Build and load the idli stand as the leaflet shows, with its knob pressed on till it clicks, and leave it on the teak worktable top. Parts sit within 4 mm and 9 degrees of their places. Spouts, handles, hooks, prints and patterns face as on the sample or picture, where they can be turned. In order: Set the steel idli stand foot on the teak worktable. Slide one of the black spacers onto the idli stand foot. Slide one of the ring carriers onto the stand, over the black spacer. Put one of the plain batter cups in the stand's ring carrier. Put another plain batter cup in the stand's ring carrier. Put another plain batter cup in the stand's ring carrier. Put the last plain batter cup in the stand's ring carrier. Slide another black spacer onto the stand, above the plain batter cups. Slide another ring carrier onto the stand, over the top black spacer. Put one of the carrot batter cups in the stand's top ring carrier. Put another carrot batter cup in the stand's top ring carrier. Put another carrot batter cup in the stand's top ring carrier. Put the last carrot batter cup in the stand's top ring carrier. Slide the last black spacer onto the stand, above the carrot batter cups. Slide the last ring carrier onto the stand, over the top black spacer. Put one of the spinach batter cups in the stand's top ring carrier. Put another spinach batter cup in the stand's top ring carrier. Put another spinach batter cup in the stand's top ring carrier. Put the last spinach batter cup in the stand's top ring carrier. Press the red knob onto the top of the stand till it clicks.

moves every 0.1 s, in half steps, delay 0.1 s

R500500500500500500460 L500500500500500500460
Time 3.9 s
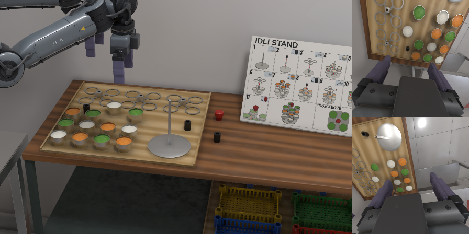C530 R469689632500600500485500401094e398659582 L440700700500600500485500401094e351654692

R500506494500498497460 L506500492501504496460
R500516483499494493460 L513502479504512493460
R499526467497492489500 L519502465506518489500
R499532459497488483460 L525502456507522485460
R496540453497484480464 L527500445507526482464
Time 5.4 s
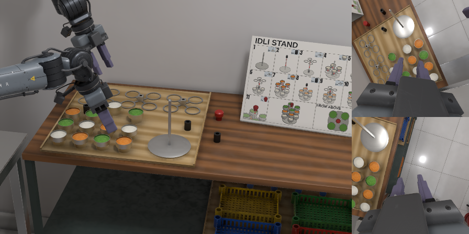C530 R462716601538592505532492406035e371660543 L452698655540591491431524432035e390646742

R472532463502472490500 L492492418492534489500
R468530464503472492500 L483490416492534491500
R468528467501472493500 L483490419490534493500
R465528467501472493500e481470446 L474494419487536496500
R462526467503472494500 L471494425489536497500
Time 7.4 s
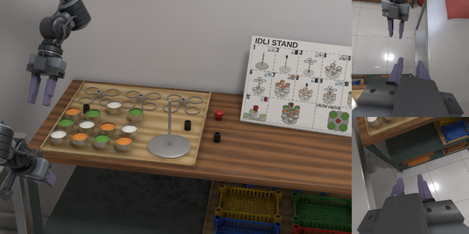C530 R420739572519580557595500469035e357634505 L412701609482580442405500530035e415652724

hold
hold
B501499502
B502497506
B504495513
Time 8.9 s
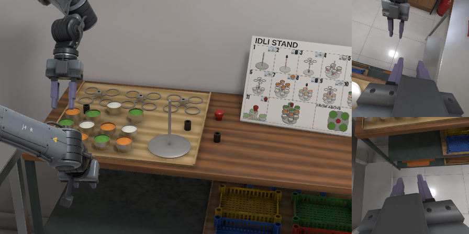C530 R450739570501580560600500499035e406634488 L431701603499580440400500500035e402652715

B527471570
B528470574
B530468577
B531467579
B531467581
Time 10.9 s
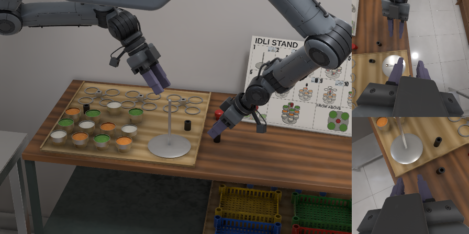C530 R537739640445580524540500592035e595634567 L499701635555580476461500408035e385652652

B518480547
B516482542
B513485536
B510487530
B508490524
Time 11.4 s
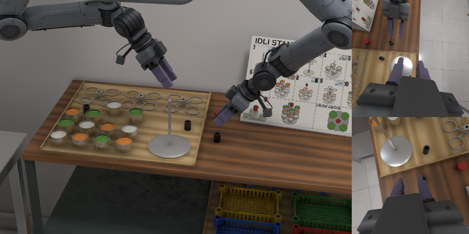C530 R541739656441580515524500597035e611634596 L504701645558580485476500403035e389652642

B507492518
B504495511
B502498505
hold
hold
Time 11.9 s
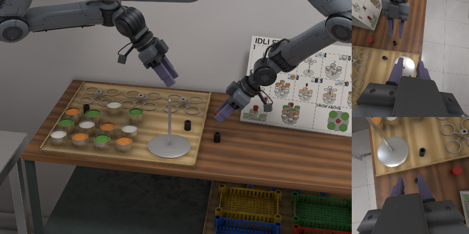C530 R541739661441580512519500598035e615634606 L505701648559580488481500402035e391652639

hold
hold
R500508500e500508500 L500508500e500508500
R500524500e500524500 L500524500e500524500
R500536500e500536500 L500536500e500538500
R500538500e500540500 L500538500e500540500
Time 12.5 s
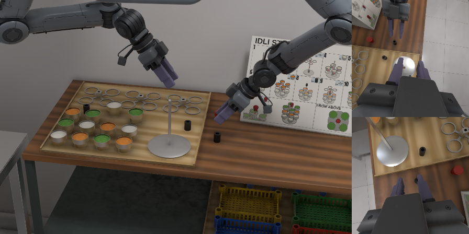C530 R541742661441580512519500598035e615637606 L505704648559580488481500402035e390655639

R500530500e501532499 L500530500e500532500
R500516500e500516500 L500516500e499518501
hold
hold
hold
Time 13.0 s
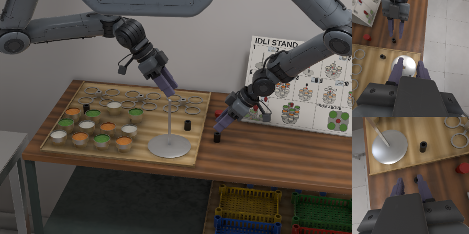C530 R541748661441580512519500598035e615643606 L505710648559580488481500402035e390661639

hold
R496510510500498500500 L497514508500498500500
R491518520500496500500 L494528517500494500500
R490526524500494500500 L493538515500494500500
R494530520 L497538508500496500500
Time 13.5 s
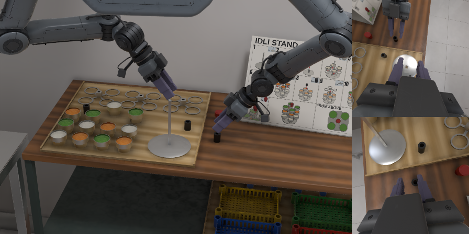C530 R540751664440580511517500598035e613646608 L504714650559580490484500401035e390661638

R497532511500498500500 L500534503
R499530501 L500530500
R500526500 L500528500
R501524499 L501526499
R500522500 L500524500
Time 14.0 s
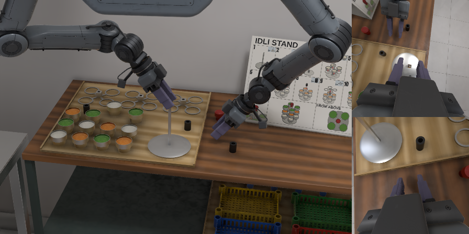C530 R540759665440579509516500599035e608651612 L504723651559580490485500401035e390662636

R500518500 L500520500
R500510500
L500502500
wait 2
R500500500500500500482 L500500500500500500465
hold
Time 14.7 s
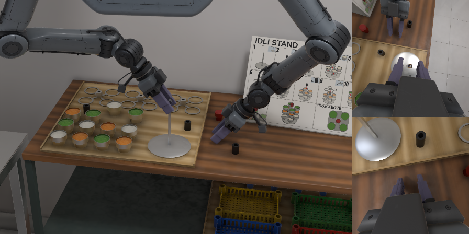C530 R540762665440580510516500599035e606653613 L504727651559580491485500401035e390662635

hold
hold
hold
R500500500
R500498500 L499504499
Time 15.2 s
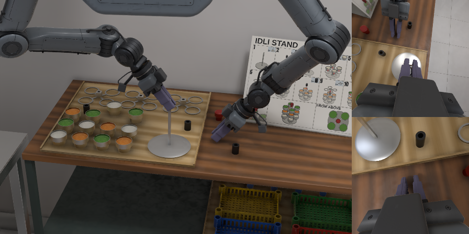C530 R540762665440580510516500599017e606653613 L505726651560580491485500401008e390662635

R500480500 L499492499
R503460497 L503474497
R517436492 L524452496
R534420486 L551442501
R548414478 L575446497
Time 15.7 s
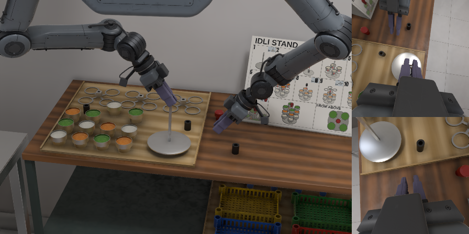C530 R542751664440580510516500599017e611648610 L507720650558581490485499401008e392663636

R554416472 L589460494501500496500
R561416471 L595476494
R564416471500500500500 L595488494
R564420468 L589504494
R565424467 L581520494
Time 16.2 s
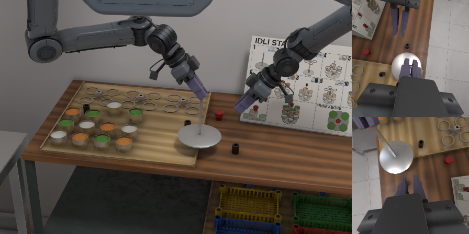C530 R558728656441580510516500599017e628623606 L531714649559580491485500401008e412668640

R570436465 L567540494
R571450467 L555548496
R560476472 L540538498
R543500481 L524532499
R521508488 L507532496
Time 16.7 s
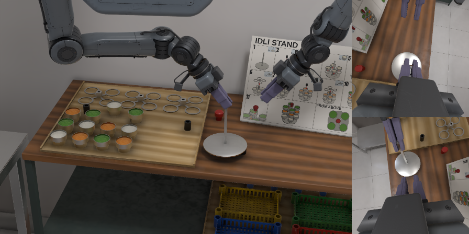C530 R574715648441580509516500599017e636590616 L548721648562578491485501401008e427670641

hold
hold
hold
hold
hold
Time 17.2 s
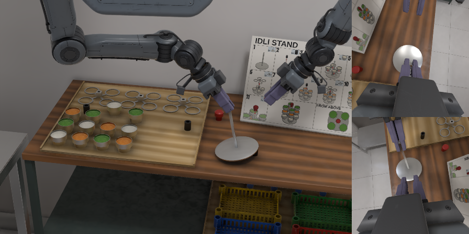C530 R577716647441580510516500599017e636589617 L550724647561579491485500401008e430670641

R496516499500500500518 L494500500
R492536500 L494490500500500506500
R489558500 L494484500500500508500
R490574501 L500480500501500507500
R489586500 L504482501503500509500
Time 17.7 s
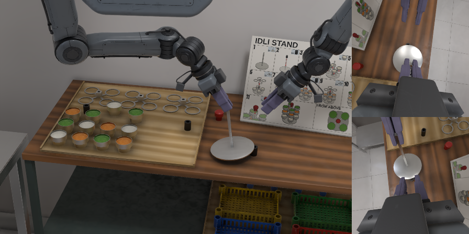C530 R575726647440580510516500599030e635600610 L548723647556583491485499401008e431670641

R486590500 L499490501503500511500
R483586500 L499498501501500513500
R482578501 L499506501501500513500
R483562500499498499500 L500510503501500510500
R486542500 L500512503503500506500
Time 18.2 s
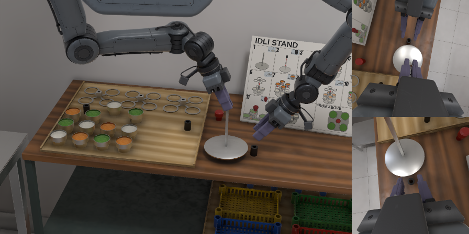C530 R570749647440579509515500599035e626627602 L548723647544590493485499401008e439669641

R493520501 L499506501
hold
R501500499
hold
hold
hold
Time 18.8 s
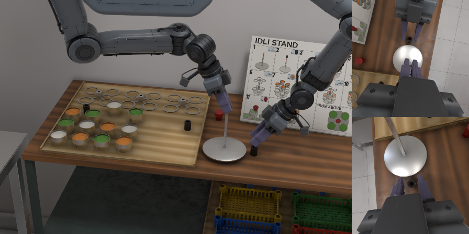C530 R569752647440580508515501599035e623632602 L548725647542590494485500401008e440669642

R500514500 L501506501
R499528499503500500500 L503514503
R496534499 L499514501499502501500
R499532501 L500506500
R501528501 L503500500500500500500
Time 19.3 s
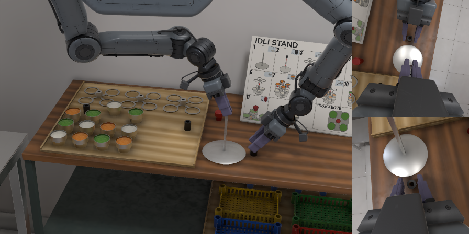C530 R568758646440580510515499599035e620636603 L548728647541591493484500401008e440668642

R501520501
R501510501
hold
hold
hold
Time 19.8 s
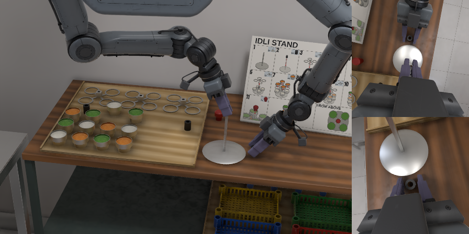C530 R568762646440580509515499599035e617640604 L548728647541591493484500401008e441668642

R501500499500500500482 L503504500500500500527
hold
hold
hold
hold
hold
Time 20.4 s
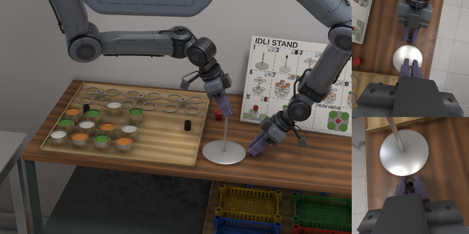C530 R568762646440580509515499599022e617640604 L548728647541591493484500401016e441668642

R499500501500500500494
hold
R500498500 L499498501
R501492499 L491482503
R501486501 L482464504500498500500
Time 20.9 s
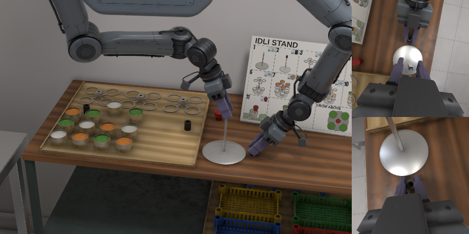C530 R568762646440580509515499599022e617640604 L549729647541591493484500401035e441668642

R500478500 L466456514500492497500
R500468500 L454458528500484497500
R497460500 L443478550500474497500
R497454500 L434498567500466497500
R490450501 L431514576500462497500
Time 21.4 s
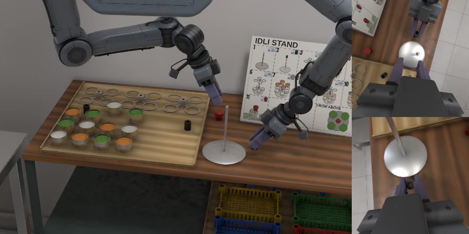C530 R568755646441580509515499599022e621634602 L538719654544590498496500400035e431670639

R486448500 L434522576500462494500
R484446501 L440524570501462493500
R483446500 L444524566503462494500
R483446500 L451524559503464497500
R483446500 L454524556503464497500
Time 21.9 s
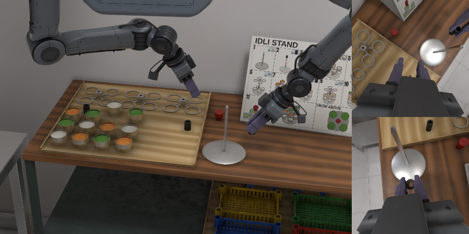C530 R565740647441580509515499599022e628623602 L521724674546588515532500405035e413669639

R484448501 L454526556503462494500e463490502
R483448503 L451528556504462496500e467490504
R479448501 L448528562504462496500
R476450501 L446530564504462496500
R470454501 L440532570503462497500
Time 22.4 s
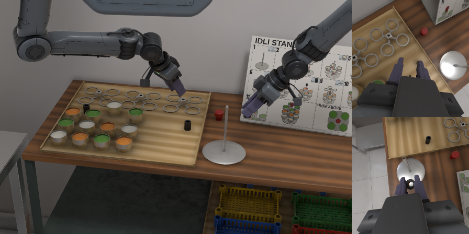C530 R560725647441580509515499599022e632611605 L508732690540585533563500422035e404667639

R467456501 L438532574506462497500
R465464501 L438534574506464497500
R463474502 L438534571504464499500
R465488504 L440532570504462499500
R469500502 L443530570506462497500e515502513
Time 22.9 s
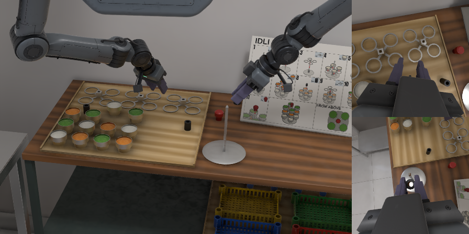C530 R551715647440580509515499599022e634606607 L492741711528583548586500449035e403667639

R476506501 L445528567506464497500e520502517
R483508500 L447528563506466500500
R493506501 L460524548503472500500
L473518532503480500500
R500500500 L484508518503488500500
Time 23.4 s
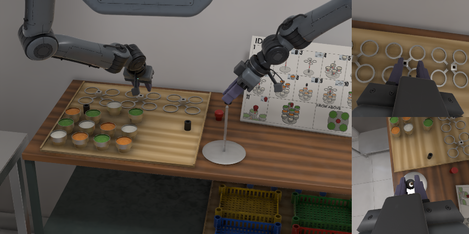C530 R545716648440580510515499599022e632612605 L478749728512581558598500479035e409667642

hold
hold
hold
R500506500499502501500 L501514499
R499512499 L501528499
